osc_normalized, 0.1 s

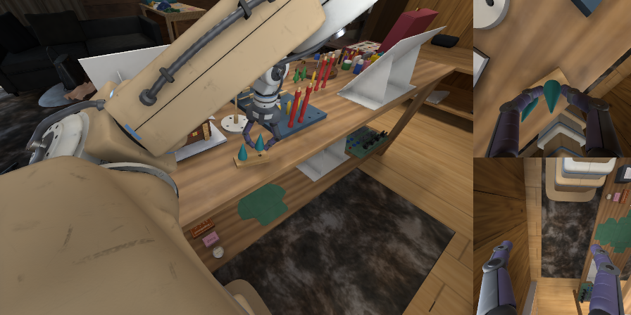R 367 -178 211, 0 0 -100, 0 100 0, 126, tips 0 -74 146, 0 74 147. L 396 385 56, 0 1 -100, 64 -76 0, 24, tips 0 21 145, 0 -20 146. Base. Head 55 45. Camera 87 67 443, 40 58 -71, 82 -57 0

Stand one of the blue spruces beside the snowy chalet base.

[0.000, 0.000, 0.000, 0.000, 0.000, 0.000, -1.00, 0.000, 0.000, 0.000, 0.000, 0.000, 0.000, -0.010, 0.107, 0.111, 0.002, -0.002, -0.014, 0.86, 0.000, 0.000, 0.000, 0.000, -0.006, 0.000, 0.000, 0.000, 0.000, 0.000, 0.000]
